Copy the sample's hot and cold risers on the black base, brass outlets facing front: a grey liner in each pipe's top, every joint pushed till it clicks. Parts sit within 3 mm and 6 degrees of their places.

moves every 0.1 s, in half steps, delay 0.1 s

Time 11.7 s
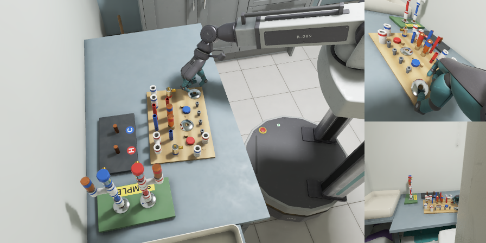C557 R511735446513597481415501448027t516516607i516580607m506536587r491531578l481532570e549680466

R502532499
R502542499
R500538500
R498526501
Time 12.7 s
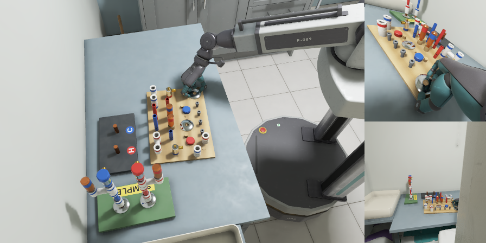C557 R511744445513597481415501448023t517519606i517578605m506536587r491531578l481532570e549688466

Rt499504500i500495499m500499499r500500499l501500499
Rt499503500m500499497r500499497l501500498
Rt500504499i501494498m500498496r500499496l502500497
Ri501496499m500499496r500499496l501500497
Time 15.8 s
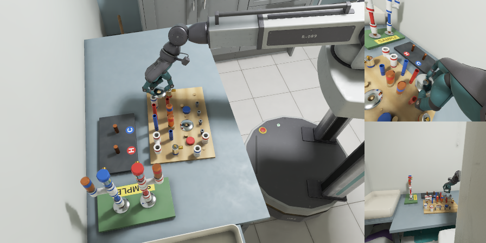C557 R472714424509597479406502467019t516521606i516576605m507533570r492529564l483531557e515663444

R409484452498514501500
R408488451500516503500
R408492451500516503500
R409494452500514503500
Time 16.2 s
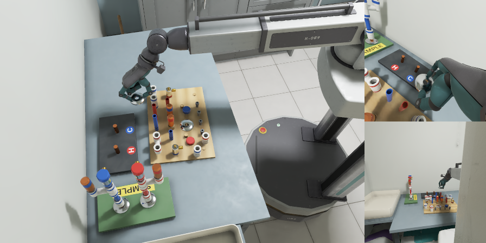C557 R452711413507597478403502477019t516521606i516576605m507533570r492529564l483531557e498661433

R410498454500514500500
R415510457500514500500
R426524461500512503500
R454538477500508503500
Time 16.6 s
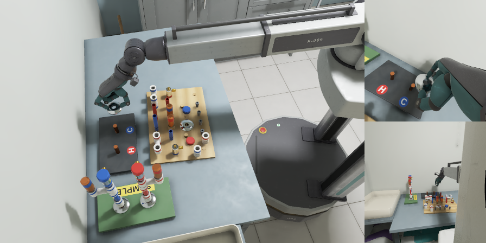C557 R434711402505597478401502487019t516521606i516576605m507533570r492529564l483531557e482663422

R484542492
R500528503
hold
hold
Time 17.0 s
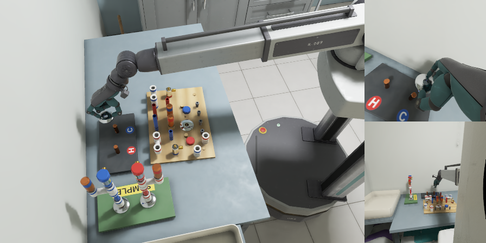C557 R429718400504597477401502489019t516521606i516576605m507533570r492529564l483531557e480668421

R501500502
R503504500
R510518500498500501500
R520534500496500501500
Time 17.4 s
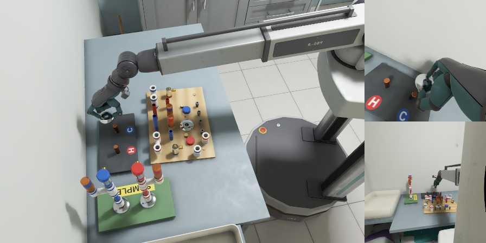C557 R430719400504597477401501489019t516521606i516576605m507533570r492529564l483531557e481669421

R526546497494500499500
R523548497494500499500
R513540497
R504526502
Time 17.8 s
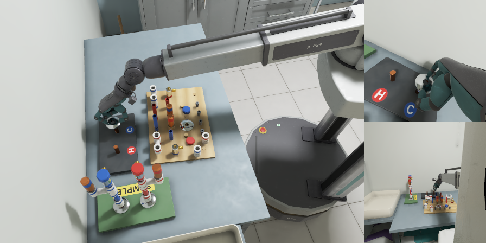C557 R435728399504596474401501489019t516521606i516576605m507533570r492529564l483531557e485678421

R501514502
hold
hold
hold
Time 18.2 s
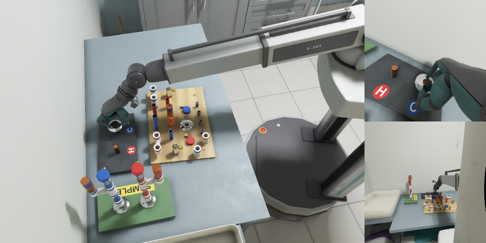C557 R435731399504596474401501489019t516521606i516576605m507533570r492529564l483531557e485680421

R500498503
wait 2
R500498503
hold
R500498503
R500498503
R500500503
R500514503
R500528503
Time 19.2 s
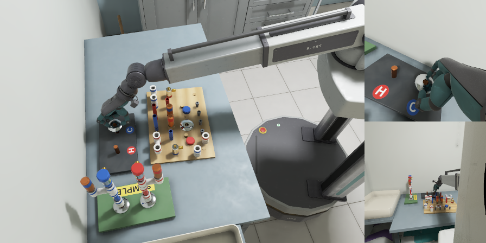C557 R435731399504596474401501489019t516521606i516576605m507533570r492529564l483531557e485681421

R500536503
R501540502
R501532502
R500518503
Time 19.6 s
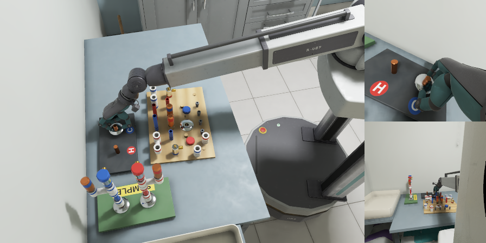C557 R435739399504596474401501489019t516521606i516576605m507533570r492529564l483531557e485687421

R500508503
hold
hold
hold
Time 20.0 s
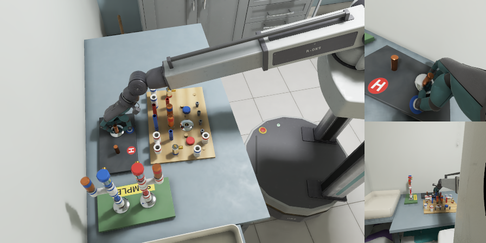C557 R435741399504596474401501489019t516521606i516576605m507533570r492529564l483531557e485688421

Rt500508498i501492498
R500498503t500499500i500499500r500500501l501500500
Ri500501500r500500501l500500501
Rr500500499l499500500
R501498502t500499501i500502500r500500499l500500499
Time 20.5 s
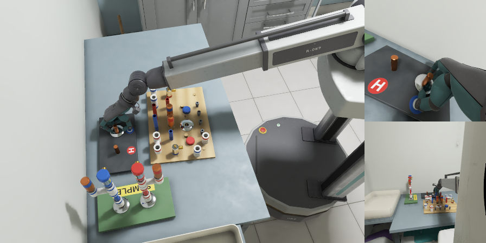C557 R435740399504596474401501489020t516520606i516577605m507533570r492529565l482531557e485688421

R501494502t499496502i499503502m500500505r500500503l501500504
R500476503t499496501i499503501m500502509r499501506l500501505
R502454503m500502509l500501507
R515428503500506500500m500503509r499500503l500501509
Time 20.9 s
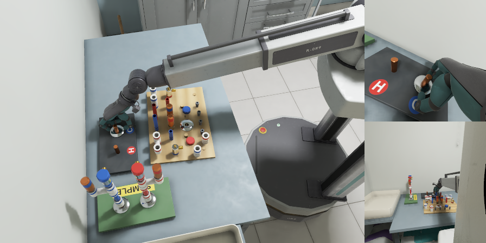C557 R435736399503597474401501489026t515516608i516580606m507534578r492530570l482532562e485684421

R534414504500514500500m499502507r500501503l501500506
R562426507500526500500m499501506r500501503l500500504
R583448508502534499500r500501503l500501504
R591462509502536499500r500501503l500501502
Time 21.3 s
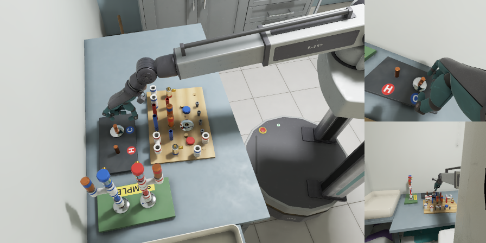C557 R447721400499597474400501506027t515516607i516581606m506536586r492531575l481531568e500671419

R591470509502538499500r500501503l501501502
R593480511502538499500l501501502
R594488510503538498500
R591500509503538498500
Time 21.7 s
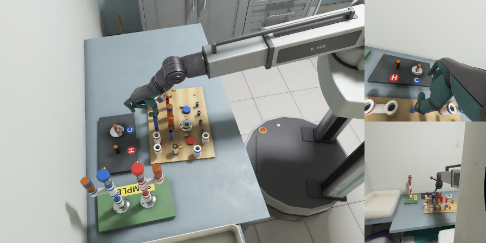C557 R466716402492597476406501534027t515516607i516581606m506536587r492532578l482532570e522666413

R591508509503538498500
R591516509503538498500
R591520509503538498500
R591520509502538499500
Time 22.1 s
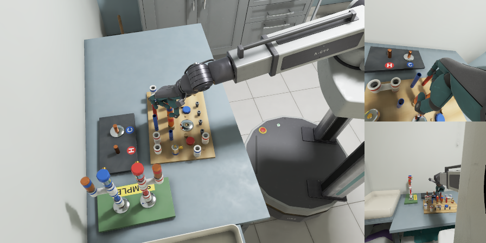C557 R485718404486597480419500558027t515516607i516581606m506536587r492532578l482533570e541667408

R589524509500536497500
R573546509502530496500
R551568506503522498500
R525570503
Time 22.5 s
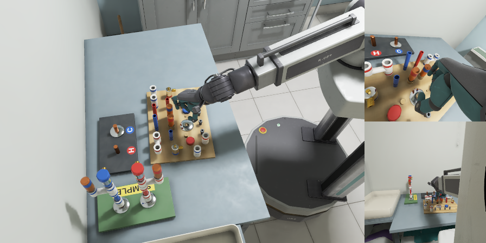C557 R501727405483597484433500575027t515516607i516581606m506536587r492532578l482533570e554674404

R508556501
R500530503
R500510503
hold
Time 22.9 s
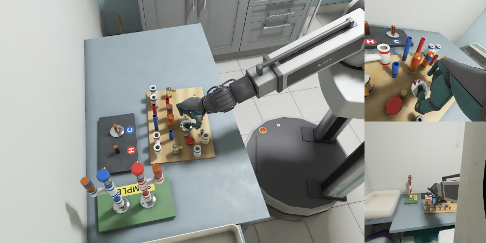C557 R502735405483597485434500575027t515516607i516581606m506536587r492532578l482533570e554680403

hold
hold
hold
R497502502
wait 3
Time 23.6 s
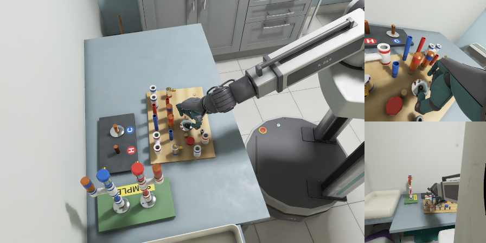C557 R502735405483597485434500575027t515516607i516581606m506536587r492532578l482533570e554681403

R498520501499500498500
R500540500
R500542500499500498500
R498530501
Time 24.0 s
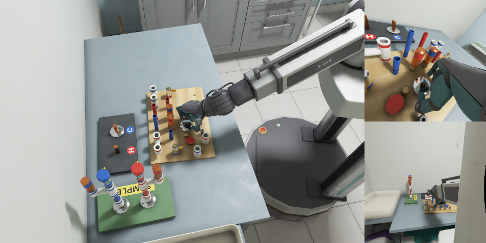C557 R502742405484597484434501575027t515516607i516581606m506536587r492532578l482533570e553686403

R500516503
hold
R498502501
Rt500499500
Rt500502499i500498499
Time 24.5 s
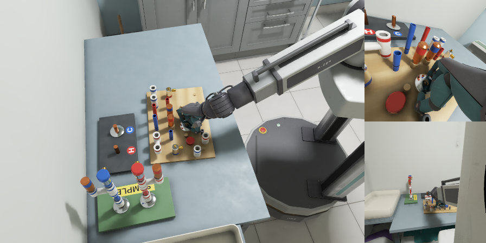C557 R502743405484597484434502575027t516516607i516581606m506536587r492532578l482533570e553687403

Rt501505498i501494499
R498498501
Rt500502500i500497499
Rt499503500i500496499m501500498r500499497l501499498
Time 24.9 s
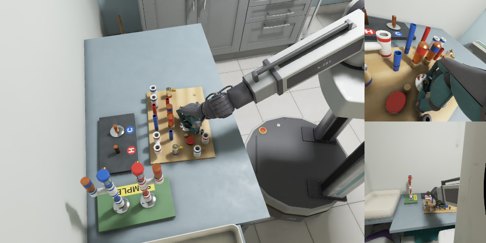C557 R502743405484597484434501575022t517519606i516578606m506536587r492532578l482533570e553687403

R498500504t500505499i501494498m501499497r500498496l501499497
Rm500499496r500499496l501499497
Rm500499496r500499497l501500498
Rt501506498r500499497l501500498
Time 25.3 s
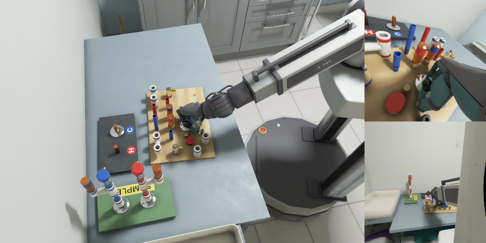C557 R502743405484597484434501575021t516520606i517576605m506535582r492530574l482531567e553687403

Ri501494499m500499497r500499497l501500498
Rt501507498m500499497r500500497l501500498
Rt501508498i501492498m500499497r500500497l501500498
hold
R498498501t501509497i501490497m500500498r499500497l501500498
R498480501
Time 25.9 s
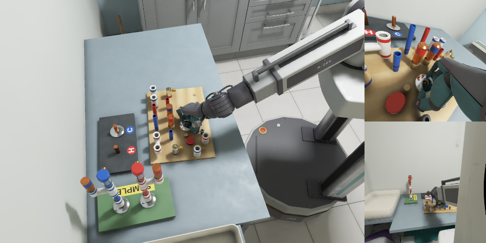C557 R502743405484597484434501575020t516520606i517577605m507533578r492530570l483531563e553687403

R498456501t501511497i502489497m500499497r500500496l501500498
R500428503
R496408501t501512496i502487496m500499497r500500496l501500498
R481408495500498500500
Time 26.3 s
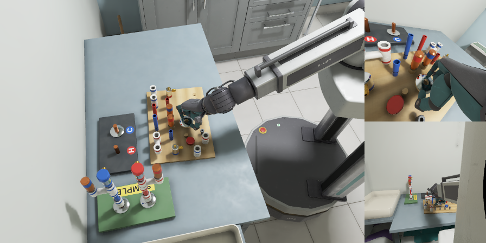C557 R502732405484597484434501575019t516520606i517577605m507533575r492530567l483531561e554675403

R460422488500494500500t501514496i502486495m500500498r499500497l501500499
R431448478500490500500t501514495i502485494m500500498l501500499
R410474469497488500500
R402488465498486501500t502515495i503484494m500500498r500500498l501500499
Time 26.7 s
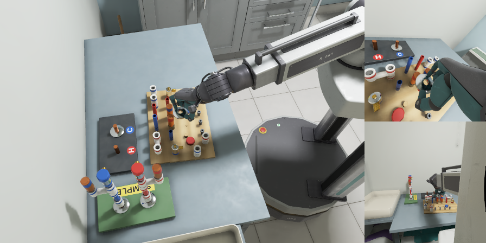C557 R492717401485598484430502572019t516521606i516577605m507532572r492529565l482531559e542666400

R403490467498486501500
R403490467500486500500
R402490465500486500500
R402492465498486501500
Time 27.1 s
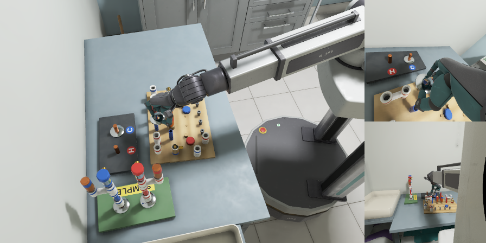C557 R471715393488598482423502564019t516521606i517577605m507533571r492529564l482531558e522664395

R403492467498484501500
R403490467500484503500
R403492467500486503500
R404496466498486501500
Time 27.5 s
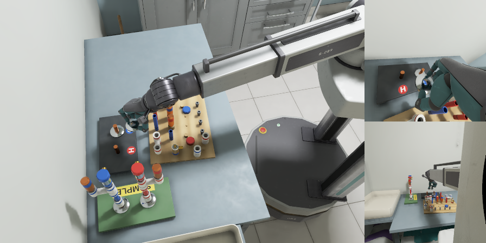C557 R451713386490598481417502556019t516521606i517577605m507533571r492529564l482531558e502663390

R410502469498488501500
R438518480498492501500
R470532491498496501500
R492526499
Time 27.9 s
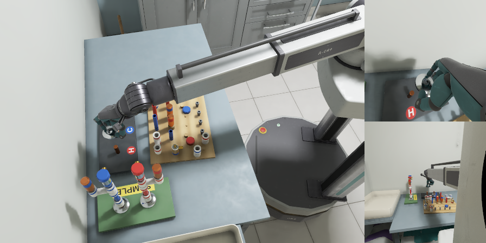C557 R435715380492598480413503549019t516521606i517577605m507533571r492529564l483531558e489666387

hold
hold
hold
R506518495504500502500
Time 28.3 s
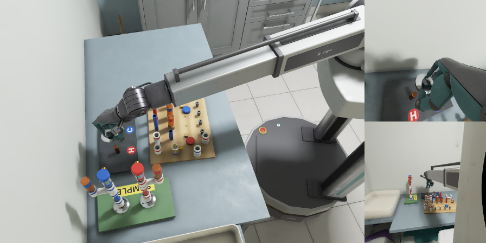C557 R435717380491597479413502549019t516521606i517577605m507533571r492529564l483531558e489667387

R513538487508500501500
R516550482510500500500
R515550483507500499500
R509540493504500499500
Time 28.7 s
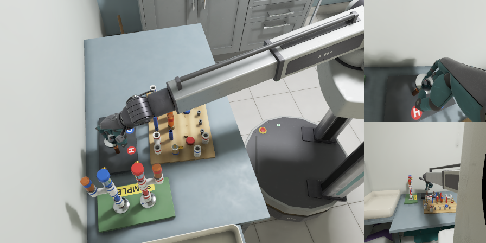C557 R437726377491598485413499549019t516521606i517577605m507533571r492529564l483531558e492676382

R503526498
R501514502
hold
hold
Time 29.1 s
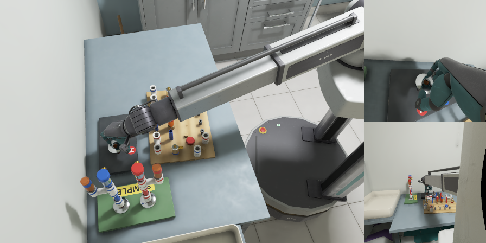C557 R438731376491599486413499549019t516521606i517577605m507533571r492529564l483531558e492679381

hold
hold
R498512501
R498528501
R501538502
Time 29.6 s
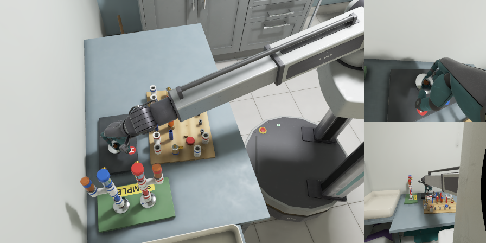C557 R438733376491599486413499549019t516521606i517577605m507533571r492529564l483531558e492681381

R501538502
R501530502
R500518503
R500508503
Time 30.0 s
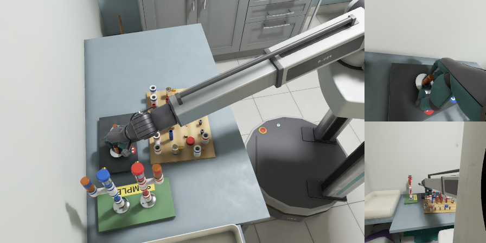C557 R438740376491599486413499549019t516521606i517577605m507533571r492529564l483531558e492687381

hold
hold
hold
Rt501508498i500492498
Rt499500500i500499500r500500499l500500499
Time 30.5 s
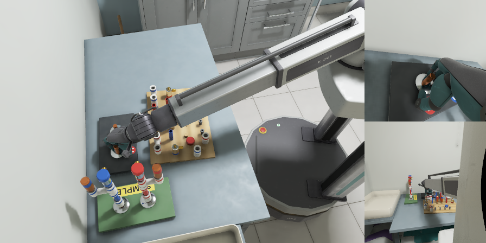C557 R438741376491599486413499549019t516521606i517577605m507533571r492529564l483531558e492687381

R500496503t500499500i500501500r500499500l501500500
Rr500500501l500500501
R500498500t500498501i500502500m500500501
R500498500t499495502i499504503m500501506r499501504l500500505
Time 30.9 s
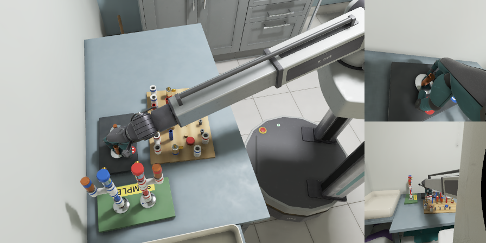C557 R438740376491599486413499549020t516520606i517577605m507533571r493529565l482531558e492687381

R498486501t499494502m500502510r499501507l500501505
R500472503t499496501i499502502m500502511r499500505l500501508
R500466503m500502508r500501503l500501505
R500468500t500500499r500501503
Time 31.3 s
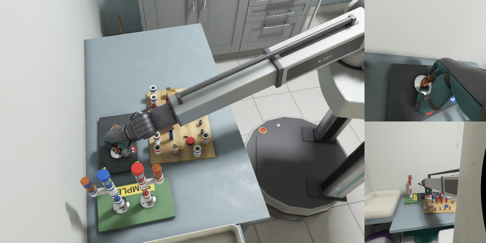C557 R438736376491599486413499549028t515514608i516581608m507534582r492530571l482531565e492683381

R500480500m500501503r500501503l501501502
Rr500501503l501501502
Rm500501502r500501503l500501502
Rl500501502
